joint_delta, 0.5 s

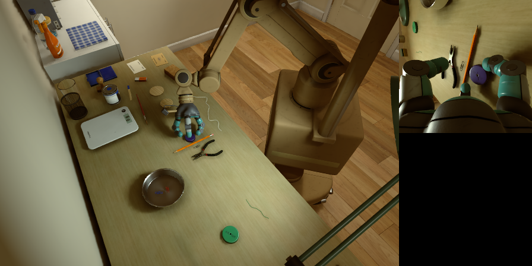R joints -14 51 155 47 95 85, 488 273 796, -25 69 -68, 23 -64 -73, 65, tips 0 -43 117, 37 21 117, -37 21 117. Torso joints 22. Camera 236 893 1608, 20 -60 -77, -96 -27 -4

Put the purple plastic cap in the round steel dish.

R499514516500499501501t500500499i500500500m500500500
